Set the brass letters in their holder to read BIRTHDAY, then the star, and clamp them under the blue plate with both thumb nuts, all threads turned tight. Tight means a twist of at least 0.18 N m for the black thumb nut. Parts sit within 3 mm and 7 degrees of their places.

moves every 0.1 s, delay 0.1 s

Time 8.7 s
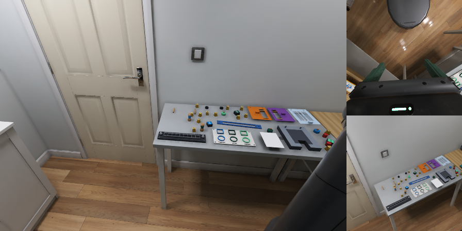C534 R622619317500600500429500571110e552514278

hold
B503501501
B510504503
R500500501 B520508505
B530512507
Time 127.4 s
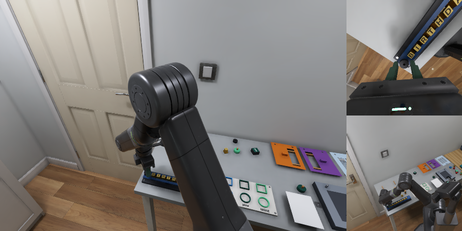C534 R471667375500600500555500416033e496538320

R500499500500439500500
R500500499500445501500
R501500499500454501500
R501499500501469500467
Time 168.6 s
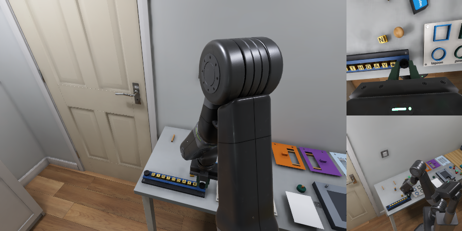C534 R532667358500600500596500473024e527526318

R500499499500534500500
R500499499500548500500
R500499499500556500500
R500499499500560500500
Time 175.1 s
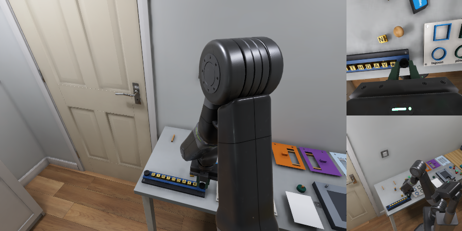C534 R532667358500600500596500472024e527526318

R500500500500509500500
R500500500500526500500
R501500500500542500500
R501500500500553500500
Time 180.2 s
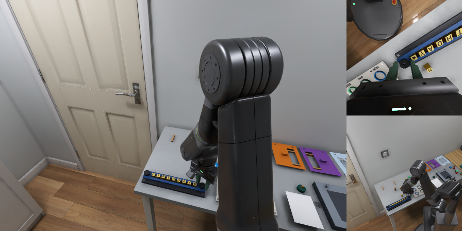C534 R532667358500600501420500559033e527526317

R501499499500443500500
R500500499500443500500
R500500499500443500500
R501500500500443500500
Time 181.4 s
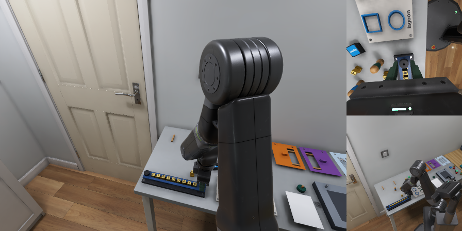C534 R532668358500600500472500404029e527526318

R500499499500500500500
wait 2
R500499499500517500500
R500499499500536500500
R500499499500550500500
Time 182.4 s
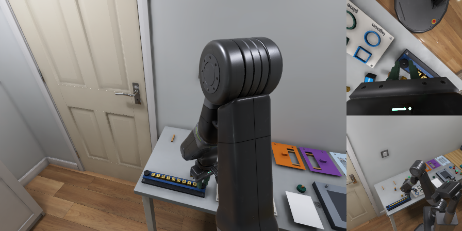C534 R532668358500600500408500461024e527526318

R500499499500561500500
R500499499500561500500
R500499499500561500500
R500499499500562500500
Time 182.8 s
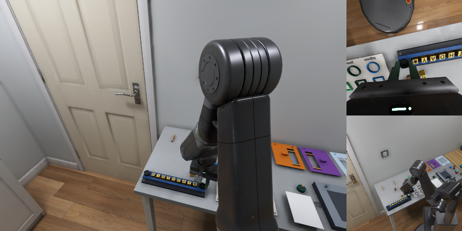C534 R532668358500600500412500547024e527526318

R500499499501562500500
R500499499501562500500
R501499499500561501500
R501499499500558501500
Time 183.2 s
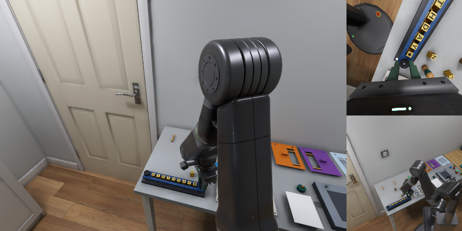C534 R532668358500600500470500596027e527526318

R501499499500554500500
R500500499500548500500
R500500499500542500500
R501500498500534500500
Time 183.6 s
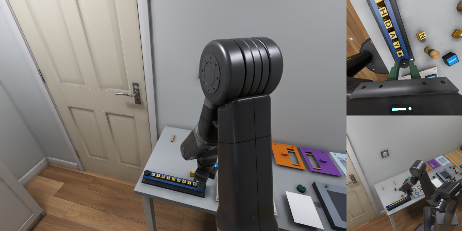C534 R532668359500600500556500583027e527526318

R501500498500526500500
R500499498500515500500
hold
hold
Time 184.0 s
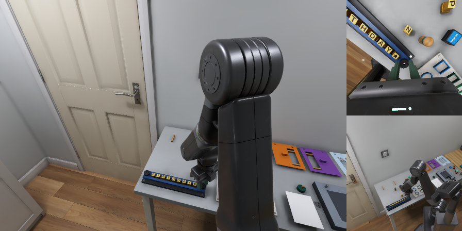C534 R532668358500600501583500556025e527526317

R500499499500501500510
R500499499500501500509
hold
hold
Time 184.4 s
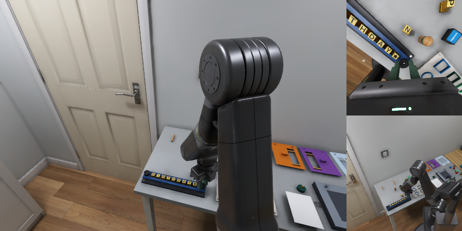C534 R532668358500600500584500555033e527526317

R500500500500498500500
R500500500500486500500
R501499499500472500500
R501499499500460500500
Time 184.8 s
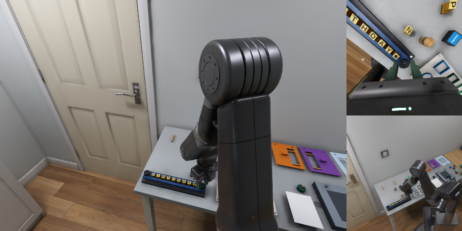C534 R532668358500600500579500561033e527526318

R501499499500454500500
R500499499500451500500
R500499499500451500500
R501499499500451500500
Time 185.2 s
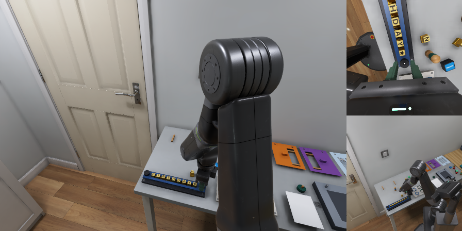C534 R532667358500600500535500594033e527526317

R501500500500452500500
R500500500500458500500
R500501499500468500467
R501500499500482500500
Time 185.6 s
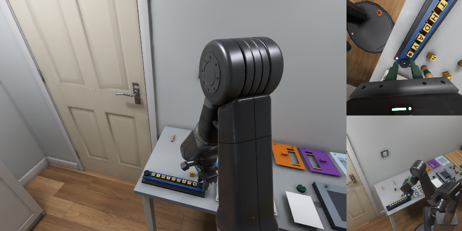C534 R532667358500600500460500591033e527526317

hold
hold
hold
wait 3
R500499499500517500500
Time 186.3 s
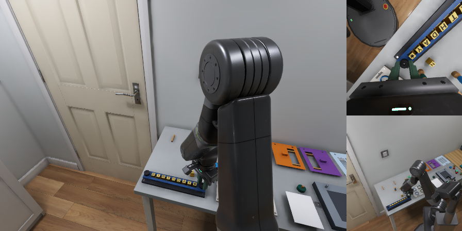C534 R532668358500600500445500584024e527526318

R500499499500535500500
R501500499500549500500
R501500499500556500500
R501500499500556500500
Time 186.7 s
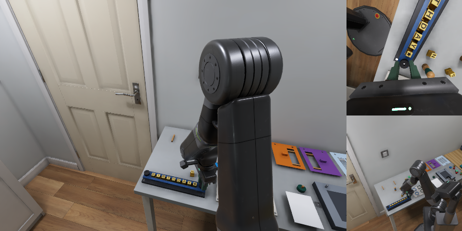C534 R532668358500600500485500599027e527526318

R500499499500552500500
R500499499500546500500
R500499499500541500500
R500500499500533500500
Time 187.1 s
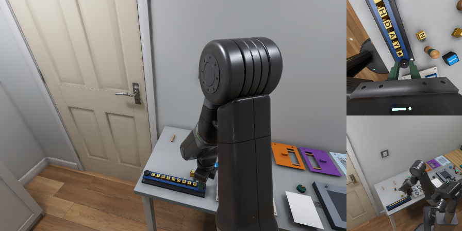C534 R532668358500600500557500582027e527526318

R501500498500526500500
R501500498500515500500
hold
hold
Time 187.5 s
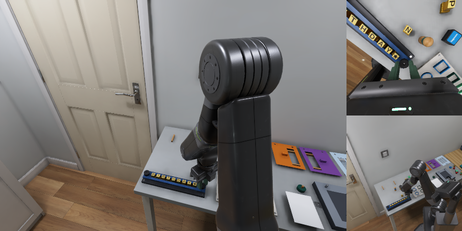C534 R532668358500600500583500556025e527526318

R500500499500501500510
R500500499500501500509
hold
hold
R500499499500498500500
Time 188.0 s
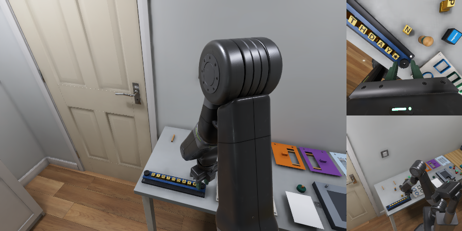C534 R532668358500600500584500554035e527526318

R501499499500486500500
R501499499500472500500
R501499500500460501500
R500499500500454501500
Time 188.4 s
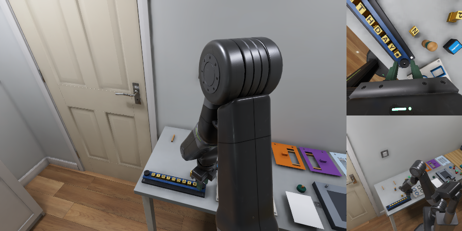C534 R532668358500600500565500576033e527526318

R500499499501452500500
R500499499501451500500
R501499499500450500500
R501500500500452500500
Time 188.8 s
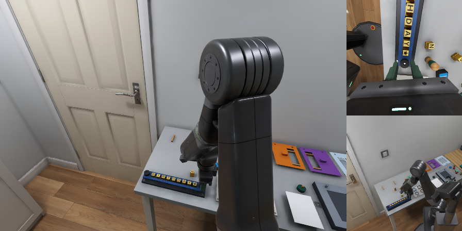C534 R532667358500600501500499600033e527526317

R500500499500459500500
R500500499500468500467
R501500499500482500500
R501500499500494500500
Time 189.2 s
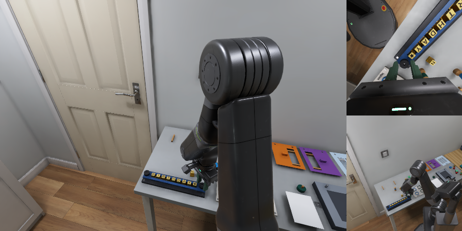C534 R532668358500600500447500585033e527526317

hold
hold
hold
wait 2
R501500499500517500500
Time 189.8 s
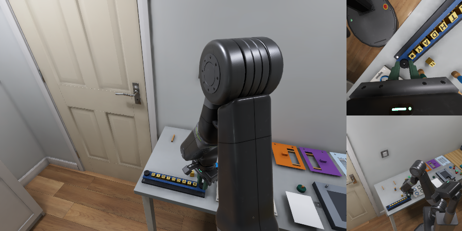C534 R532668358500600500445500584024e527526317

R501500499500535500500
R501500499500549500500
R501499499500556500500
R500499499500556500500
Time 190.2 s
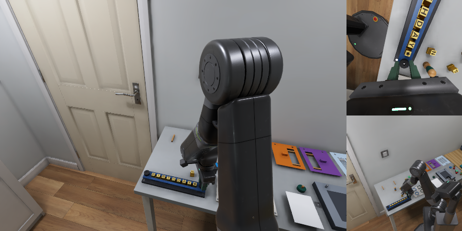C534 R532668358500600501495499600026e527526318

R500499499500553500500
R500500499500547500500
R501500498500541500500
R501500498500533500500
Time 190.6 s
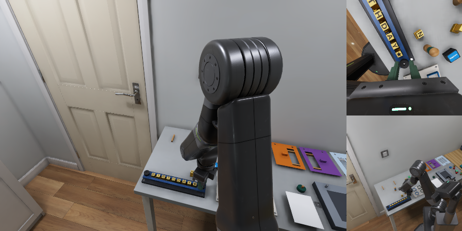C534 R532668359500600500557500582027e527526318

R500500498500526500500
R500499499500515500500
hold
hold
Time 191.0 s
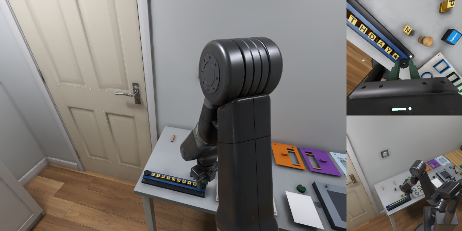C534 R532668358500600500583499555025e527526318

R500499499500501501510
R500499499500500501509
R500499499500500500500
hold
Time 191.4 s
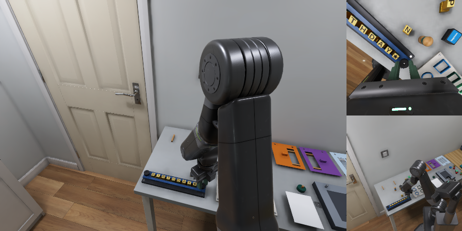C534 R532668358500600500584500555025e527526318

hold
hold
R501500499500498500500
R501500499500486500500
R500499499500472500500
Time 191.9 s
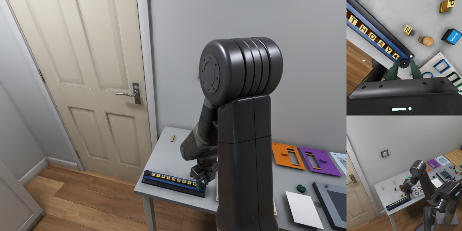C534 R532668358500600500584500555033e527526318

R500499499500461500500
R500499500500454500500
R501499500500451500500
R501499499500451500500
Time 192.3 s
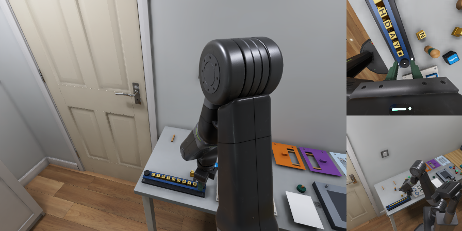C534 R532667358500600500544500590033e527526317

R501500499500451500500
R500500499500452500500
R500500499500458500500
R500500499500468501467
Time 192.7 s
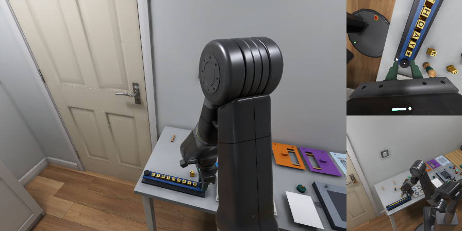C534 R532667358500600500473500596033e527526317

R501500499500482501500
R501500500500494500500
hold
hold
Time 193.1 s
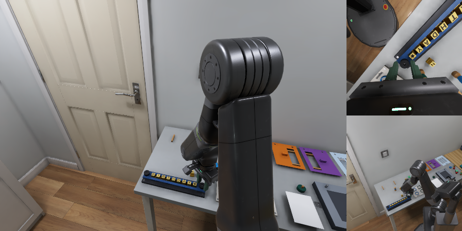C534 R532668358500600500445500584026e527526318

hold
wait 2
R500500499500517500500
R500500499500535500500
R501499499500549500500
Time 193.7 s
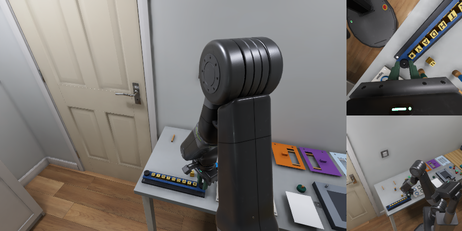C534 R532668358500600500453500588025e527526318

R501499499500556500500
R501499499500556500500
R500500499500552500500
R500500499500546500500
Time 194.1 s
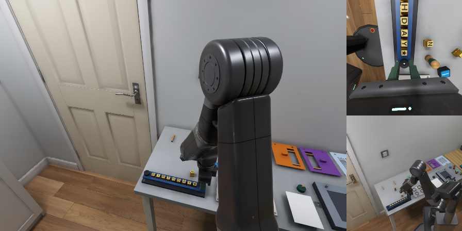C534 R532668358500600500517500599025e527526318

R501500499500541500500
R501500498500533500500
R500499498500526500500
R500499499500515500500
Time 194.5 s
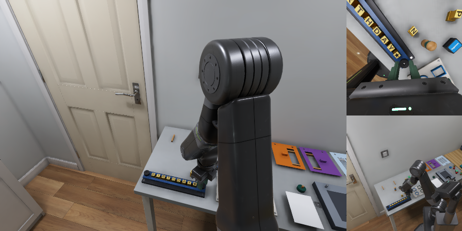C534 R532668358500600500573500569026e527526318

hold
hold
R500500499500500500510
R500500499500500500509
hold
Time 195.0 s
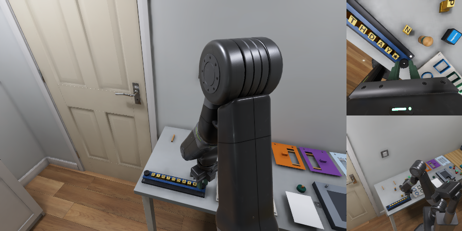C534 R532668358500600500584500555024e527526318

hold
R500498499
R501492499
R501484499500500500537
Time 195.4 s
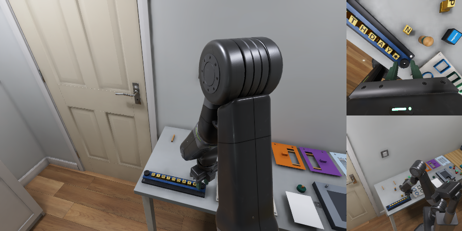C534 R532667358500600500584500555033e527526318

R501473499
R500463497
R501456492
R502454487
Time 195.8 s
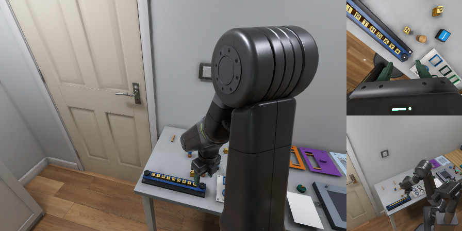C534 R532657358500600500584500555062e530521307

R502455483
R502460480
R503470480
R503480482
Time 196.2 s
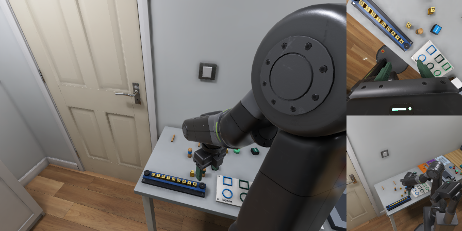C534 R532638351500600500584500555070e536514286

R501490489
hold
hold
R501500500
